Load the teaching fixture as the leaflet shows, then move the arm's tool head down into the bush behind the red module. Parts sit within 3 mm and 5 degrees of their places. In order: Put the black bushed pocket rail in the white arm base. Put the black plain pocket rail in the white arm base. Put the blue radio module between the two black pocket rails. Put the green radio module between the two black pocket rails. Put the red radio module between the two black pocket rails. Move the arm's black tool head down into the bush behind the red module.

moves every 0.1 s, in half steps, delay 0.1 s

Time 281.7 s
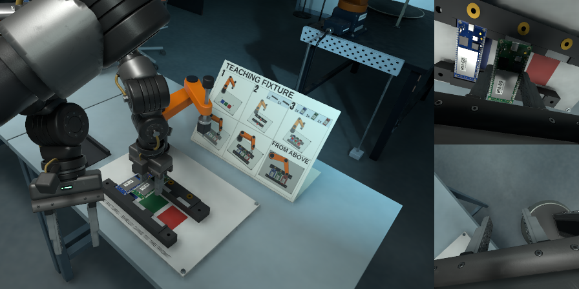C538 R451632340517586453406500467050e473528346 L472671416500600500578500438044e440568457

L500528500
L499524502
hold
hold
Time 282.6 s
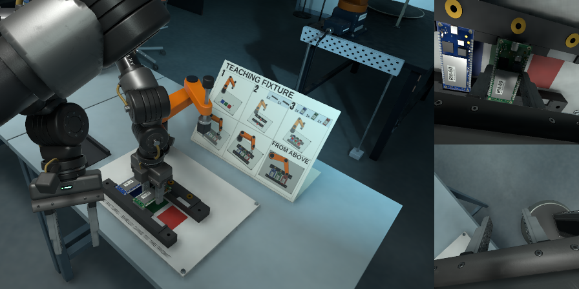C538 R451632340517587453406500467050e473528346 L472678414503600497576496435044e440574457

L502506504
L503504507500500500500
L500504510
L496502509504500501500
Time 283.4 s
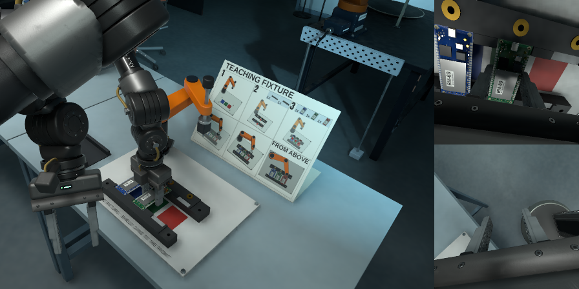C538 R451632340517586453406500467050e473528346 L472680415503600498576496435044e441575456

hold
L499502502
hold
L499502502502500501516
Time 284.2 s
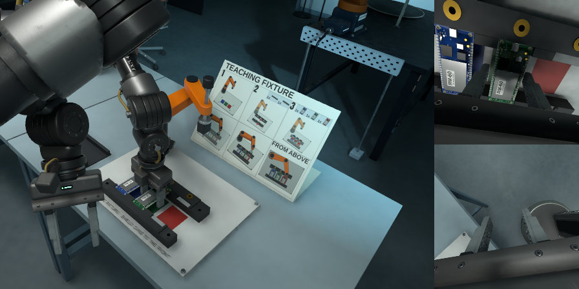C538 R451632340517586453406500467050e473528346 L472681416500600501576500435056e441575454

L500500500
L500492500
L500476500
L494456505500488500500
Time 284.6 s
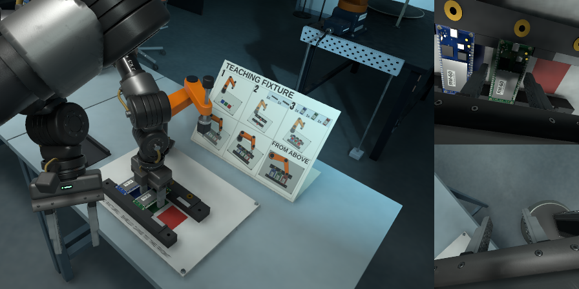C538 R451632340517586453406500467050e473528346 L472680416500600501576500435060e441575454

L483442515500464500500
L469446527500436500505
L458470536500410500500
L449492542499396502500e466504559
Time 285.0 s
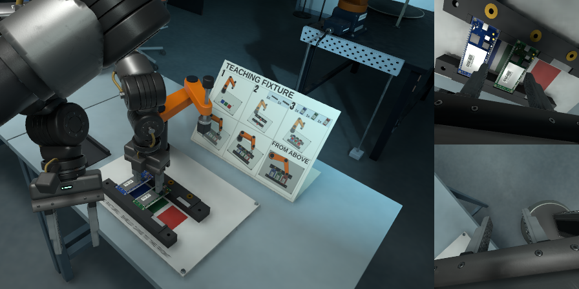C538 R451632340517587453406500467050e473528346 L469670418501600501589500454060e438569460

L446502546499390502500
L448502547500390500505
L449500545500390500505
L448500544500390500497
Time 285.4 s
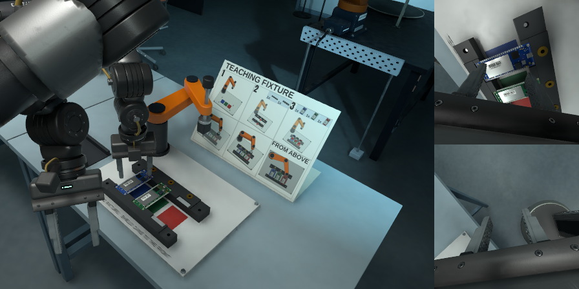C538 R451632341517587453406500467050e473528345 L459670427500600500597500525065e431571472

L448502547500388500500
L448502547500390500500
L448502547500390500500e451506549
L448500544500390500500
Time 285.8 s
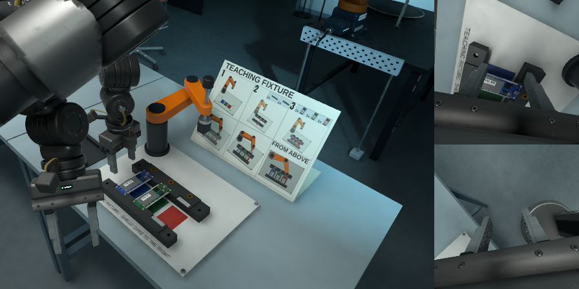C538 R451632340517586453406500467050e473528345 L447670438500600500544500590062e421574484

L449500545499390502500
L448500544499390502500
L449500545500388500500
L448502544502390501500e444500539
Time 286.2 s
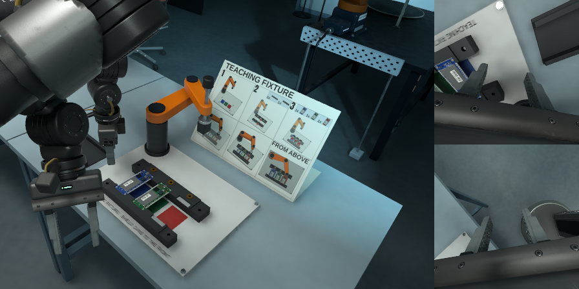C538 R451632340517586453406500467050e473528345 L437670446500600499469501595062e410576493

L448502547502390501500
L449500545500390500500
L448500544500390500500
L448500544499390502500
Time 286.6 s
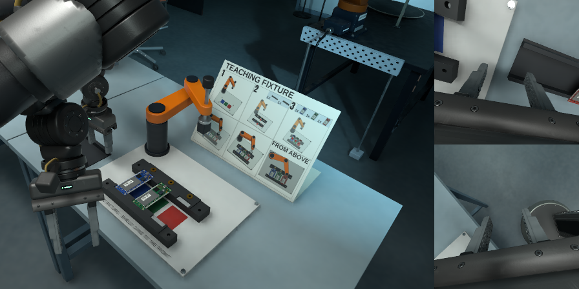C538 R451632340517587453406500467050e473528345 L426670456500600500412501547062e397576501

L448500544499392502500e430498527
L449500545500390500500e430492524
L449500542502390501500
L449500542502390501500
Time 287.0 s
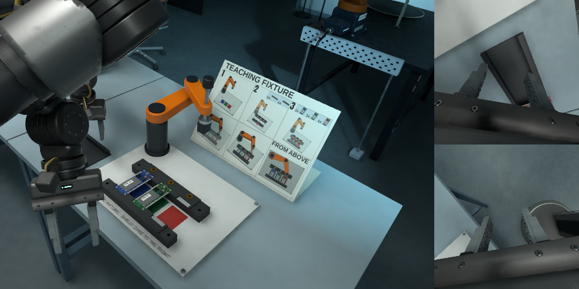C538 R451632341517586453406500467050e473528345 L416670465501600500404500472062e383576507

L449500542500392500500
L448500544500390500500
L448500544500388500500
L450500541500390500500e426496505
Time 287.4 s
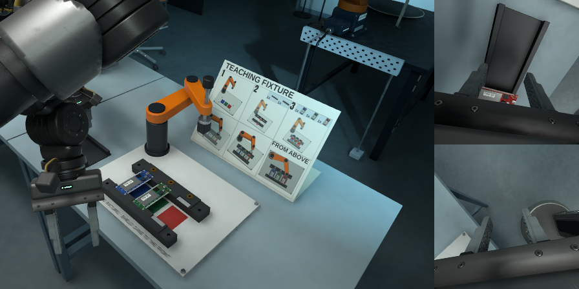C538 R451632340517586453406500467050e473528345 L407670472500600500442500419062e366577510

L450500541500390500500e423496502
L450498541500392500500e422494500
L448500539500390500500
L451504539500394500500
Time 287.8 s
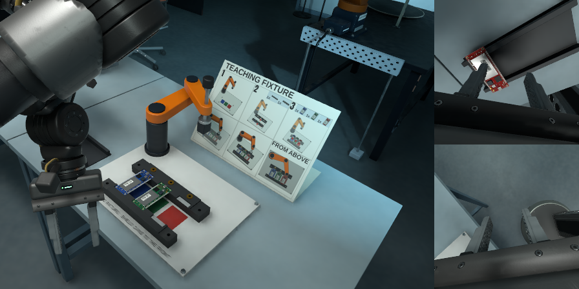C538 R451632340517586453406500467050e473528345 L395670481500600500523500403062e350576511

L453514536499400502500
L466524528499424502500
L483532515500458500500
L495530504
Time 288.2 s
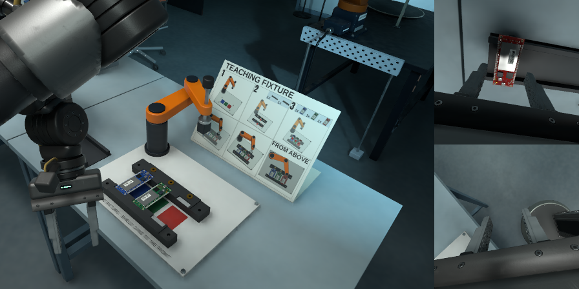C538 R451632340517586453406500467050e473528345 L387673488500600499575500434062e338577509

L500516500
hold
hold
hold
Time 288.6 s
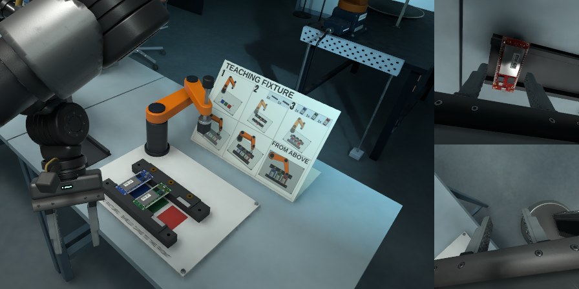C538 R451632340517586453406500467050e473528345 L387676488500600500577500436062e338578509

L502514497
L505530493
L503540495502502501500
L502538497
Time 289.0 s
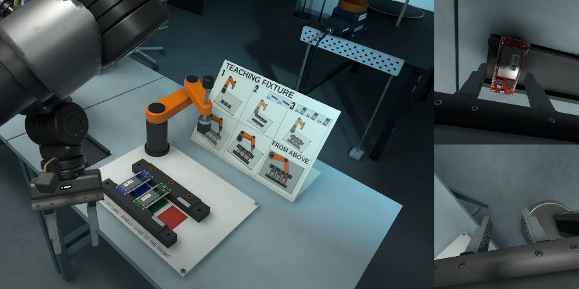C538 R451632340517586453406500467050e473528345 L387680487500600500577500436062e339579510

L501524498
hold
hold
L500498500500500500470
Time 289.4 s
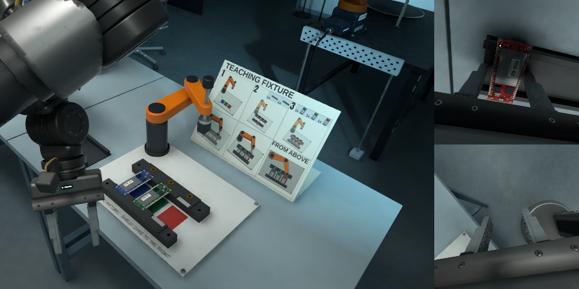C538 R451632340517586453406500467050e473528345 L387684487500600500576500435062e342581510

L500500500
hold
hold
hold
